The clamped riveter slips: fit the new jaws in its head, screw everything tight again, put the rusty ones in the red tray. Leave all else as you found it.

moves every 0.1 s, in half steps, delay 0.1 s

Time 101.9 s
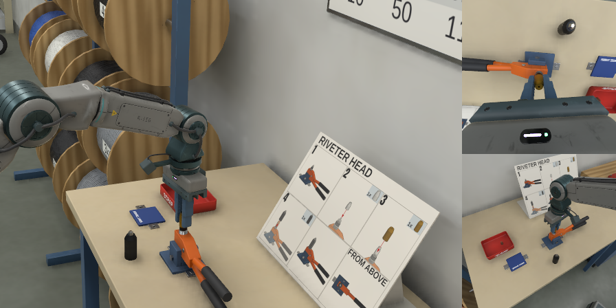C523 R485687581500600500454500589017e417606530

R504500501500626500500
R504500501500624500500
R504500501500608500500
R504500501500586500500
R504500501500566500500
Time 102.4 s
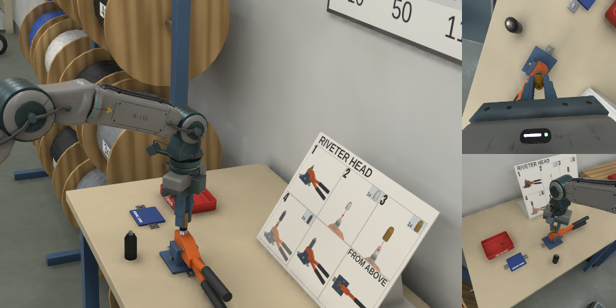C523 R485687581500600500553500585017e414606535

R503500500500552500500
R503500500500540500500
R503500500500532500500
R503500500500526500500
R503500500500524500500
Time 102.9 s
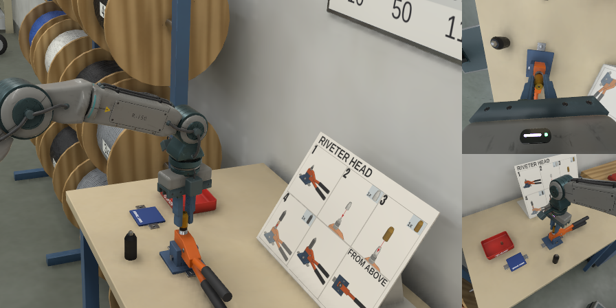C523 R485687581500600500582500557017e412607537

R503500500500522500500
R503500500500522500500
R503500500500522500500
R501500501500522500500
R501500501500518500500
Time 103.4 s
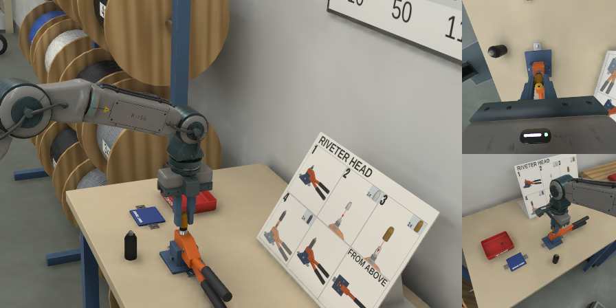C523 R486687581500600500592500540018e412607538

R501500501500514500500
R501500501500510500500
R501500501500508500500
R501500501500508500500
R501500501500510500500
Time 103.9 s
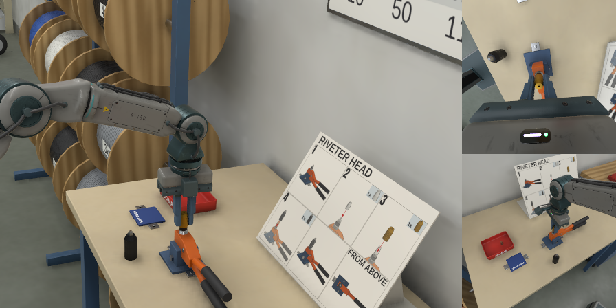C523 R486687581500600500595500531018e411607539

hold
hold
R503500500500500500530
hold
hold
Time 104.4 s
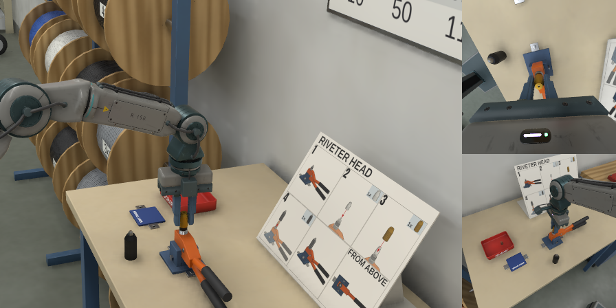C523 R486687581500600500596500528035e411607539

hold
hold
R500496500500468500500
R500490500500424500500
R500480500500394500500
R500472500500386500500
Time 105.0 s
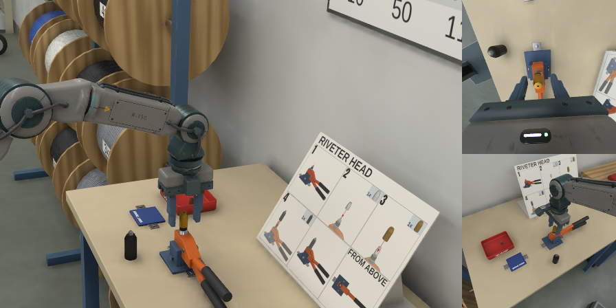C523 R486686581500600500586500551048e412607538

R500466500500386500500
R499464499500386500500
R492470500500384500500
R480476501500384500500
R468486502500386500500
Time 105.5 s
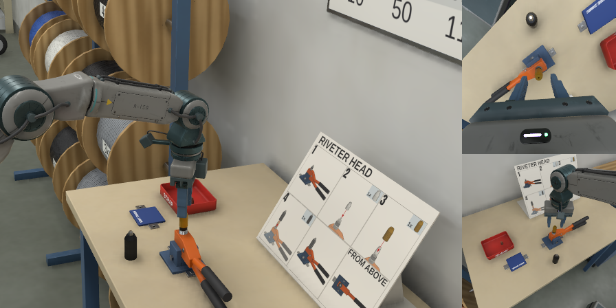C523 R485678581500600500502500600048e414604532

R459494503500386500500
R451502503500386500500
R446508501500386500500
R443512502500386500500e492476468
R445518503500386500500
